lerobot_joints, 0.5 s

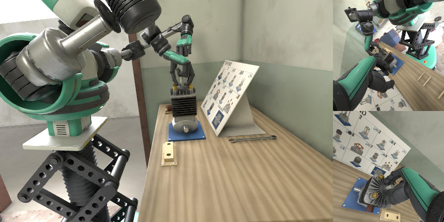R joints 124 7 -96 104 80 -91 106, 419 98 216, 0 0 -100, 99 -17 0, 26, tips 15 26 124, 24 67 126, 6 67 125, -10 41 66, -22 39 60. L joints 113 66 -86 77 132 -110 -83, 442 345 283, 0 -1 -100, 34 94 -1, 20, tips 15 -30 124, 24 -65 126, 7 -64 125, -10 -40 66, -21 -39 59. Torso joints 249. Base. Camera 374 -680 347, -4 95 -30, 100 1 -9
{"right_j1.pos": 123.5, "right_j2.pos": 6.8, "right_j3.pos": -96.1, "right_j4.pos": 103.9, "right_j5.pos": 79.6, "right_j6.pos": -91.2, "right_j7.pos": 105.9, "right_grip.pos": 27, "right_thumb_x.pos": 15.2, "right_thumb_y.pos": 26.0, "right_thumb_z.pos": 124.3, "right_index_x.pos": 23.6, "right_index_y.pos": 67.3, "right_index_z.pos": 125.8, "right_middle_x.pos": 6.0, "right_middle_y.pos": 67.2, "right_middle_z.pos": 125.3, "right_ring_x.pos": -9.7, "right_ring_y.pos": 40.5, "right_ring_z.pos": 66.2, "right_little_x.pos": -21.6, "right_little_y.pos": 38.7, "right_little_z.pos": 59.5, "left_j1.pos": 113.4, "left_j2.pos": 65.7, "left_j3.pos": -85.8, "left_j4.pos": 77.2, "left_j5.pos": 132.4, "left_j6.pos": -110.4, "left_j7.pos": -83.0, "left_grip.pos": 21, "left_thumb_x.pos": 15.3, "left_thumb_y.pos": -29.6, "left_thumb_z.pos": 124.4, "left_index_x.pos": 23.6, "left_index_y.pos": -64.7, "left_index_z.pos": 125.8, "left_middle_x.pos": 6.6, "left_middle_y.pos": -64.3, "left_middle_z.pos": 125.4, "left_ring_x.pos": -9.6, "left_ring_y.pos": -40.0, "left_ring_z.pos": 66.0, "left_little_x.pos": -21.4, "left_little_y.pos": -39.2, "left_little_z.pos": 59.4, "t1.pos": 249.3, "forward.pos": 0.0, "left.pos": 0.0, "turn_left.pos": 0.0}

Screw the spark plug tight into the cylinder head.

{"right_j1.pos": 112.6, "right_j2.pos": 25.7, "right_j3.pos": -90.1, "right_j4.pos": 110.5, "right_j5.pos": 83.7, "right_j6.pos": -60.3, "right_j7.pos": 38.0, "right_grip.pos": 27, "right_thumb_x.pos": 15.7, "right_thumb_y.pos": 26.7, "right_thumb_z.pos": 124.5, "right_index_x.pos": 23.5, "right_index_y.pos": 67.3, "right_index_z.pos": 125.8, "right_middle_x.pos": 5.9, "right_middle_y.pos": 66.8, "right_middle_z.pos": 125.2, "right_ring_x.pos": -9.7, "right_ring_y.pos": 40.7, "right_ring_z.pos": 66.3, "right_little_x.pos": -21.4, "right_little_y.pos": 38.7, "right_little_z.pos": 59.5, "left_j1.pos": 113.4, "left_j2.pos": 65.7, "left_j3.pos": -85.8, "left_j4.pos": 77.2, "left_j5.pos": 132.4, "left_j6.pos": -110.4, "left_j7.pos": -83.1, "left_grip.pos": 21, "left_thumb_x.pos": 15.1, "left_thumb_y.pos": -29.5, "left_thumb_z.pos": 124.9, "left_index_x.pos": 24.2, "left_index_y.pos": -64.9, "left_index_z.pos": 125.7, "left_middle_x.pos": 6.6, "left_middle_y.pos": -64.4, "left_middle_z.pos": 125.3, "left_ring_x.pos": -9.6, "left_ring_y.pos": -40.0, "left_ring_z.pos": 66.1, "left_little_x.pos": -21.0, "left_little_y.pos": -39.3, "left_little_z.pos": 58.6, "t1.pos": 249.3, "forward.pos": 0.0, "left.pos": 0.0, "turn_left.pos": 0.0}
